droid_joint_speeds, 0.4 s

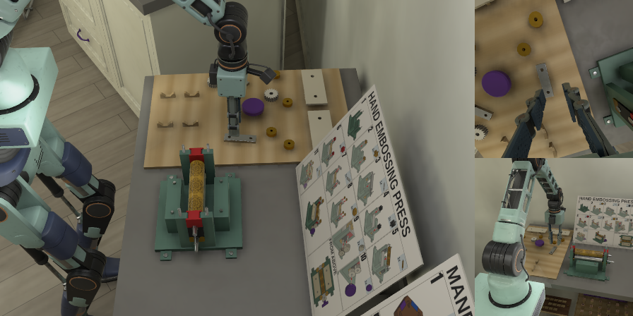R joints 1 39 -3 96 3 46 1, 552 -26 91, -1 0 -100, -11 -99 0, 34. Torso joints 419. Base. Camera 575 -966 1046, -1 65 -76, 100 -2 -3

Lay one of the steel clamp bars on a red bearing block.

[-0.06, 0.20, 0.01, -0.10, 0.02, -0.08, 0.09, 0.75, 0.000, 0.000, 0.000, 0.000]
